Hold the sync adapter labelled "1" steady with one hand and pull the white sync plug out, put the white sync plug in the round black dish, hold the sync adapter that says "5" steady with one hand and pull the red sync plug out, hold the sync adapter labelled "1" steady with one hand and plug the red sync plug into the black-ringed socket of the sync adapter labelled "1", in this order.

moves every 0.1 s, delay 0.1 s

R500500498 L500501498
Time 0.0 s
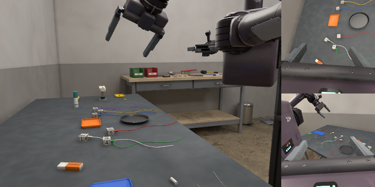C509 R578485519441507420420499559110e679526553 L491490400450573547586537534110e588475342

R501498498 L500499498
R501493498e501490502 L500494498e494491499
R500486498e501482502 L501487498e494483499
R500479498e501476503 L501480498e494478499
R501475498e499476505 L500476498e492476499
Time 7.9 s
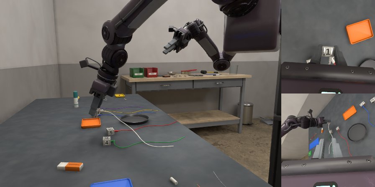C509 R528489484431549446493570571018e622502553 L463541428462590521516484597030e531448356

R485512487497505492500 L537470540516500493500
R484513486497505491500 L538469540516499493500
R484513486497505491500 L538469540516499493500
R485512487497505491500 L537469539516500494500
R487510488497504492500 L536470538516500494500
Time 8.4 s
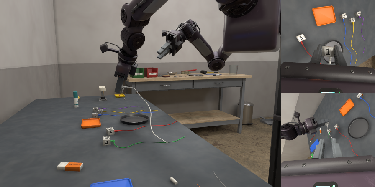C509 R520495479435555448509573568018e613501549 L481526449471585544511457590030e535446353

R490508490498504494500e489494499 L532473534514500494500
R493507492498503495500e492492504 L527478527512500495500e493506505
R494505495499502496500e495494504 L520483520509500497500
R496503496499501498500e497497501 L513489512506500498500
R498502496500501499500 L507495505
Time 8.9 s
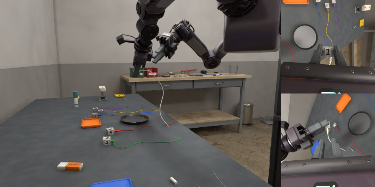C509 R515499475438561450522574563018e605498547 L497511468478574564506436577030e537447351

hold
R500500498500500500500
L500501498501500500500
hold
hold
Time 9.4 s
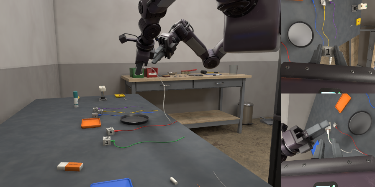C509 R514500474438561450523574563018e605498547 L498511469479573565505434575030e537447351

hold
R497503495
R492507492
R488512489
R485514487501499500500
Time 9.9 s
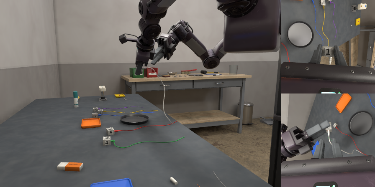C509 R512502473438561450523574563018e604498545 L498511469479573565505434575030e538447351

R487512488
R490510490
R493508492 L501500498
R495507494
hold
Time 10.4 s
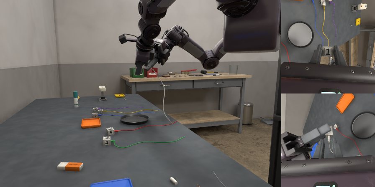C509 R506507468439561450522574564018e602499542 L498511469479573565505434575030e538447351

R499501498
hold
hold
R501500498500500500482
hold
hold
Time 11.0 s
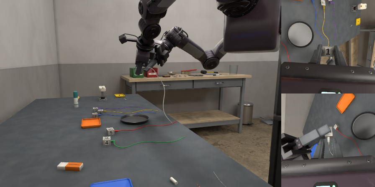C509 R505508467439561450522574563016e602499541 L498511469479573565505434575030e538447351

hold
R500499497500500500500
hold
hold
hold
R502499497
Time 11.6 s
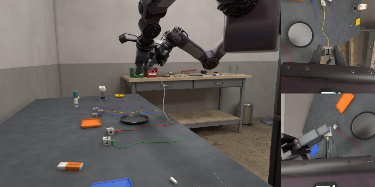C509 R505508467439562450523574564005e601499541 L498511469479573565505434575030e538447351

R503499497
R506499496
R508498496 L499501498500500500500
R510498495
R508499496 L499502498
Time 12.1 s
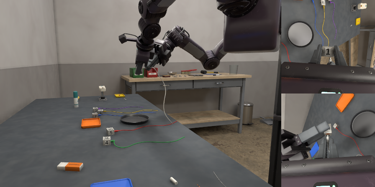C509 R508508467439561450522574563005e602500542 L498510469480573565506434575030e538447351

R504505498503498500500 L496504494498500501500
R499511500506496501500 L492508488496500502500
R494520502512492502500 L483516479493500503500
R491529503517489504500 L475522470490500504500
R489535504520486505500 L470526463487501505500
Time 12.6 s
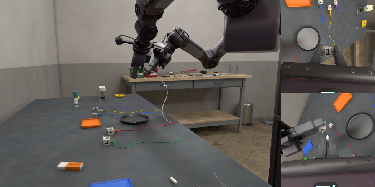C509 R507516468442567454511563577005e601497543 L491517461476579557508443582030e537446351

R489539505523484505500 L467529460485501506500
R488540506524484505500 L465530459485500506500
R488540506524484506500 L465530459485500506500
R488539506524484506500 L466530459485500506500
R488538506523485505500 L466529459485500506500
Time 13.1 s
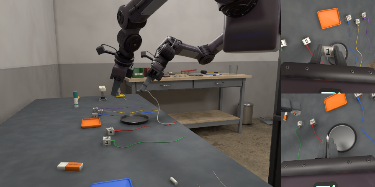C509 R501536471446578468482527595005e595492543 L474532441469588536514467593030e535447353

R488537504518488504500 L466529459485501506500
R489535502513491503500 L467529459485501506500
R492530499508495502500 L468530463486500506500
R494523497 L472531469488500506500
R496515497 L480531480493500504500
